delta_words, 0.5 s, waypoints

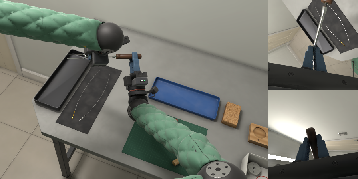R 63 766 780, -15 -49 86, -30 85 43, 18. L -91 729 731, -31 83 46, 14 52 -84, 5. Camera 1018, 7 78 63, 100 -9 0

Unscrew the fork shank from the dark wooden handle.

R left 1 away 1 tipaway 0 close 18 L down 2 away 5 tipnear 51 ccw 11 tipright 16 close 5
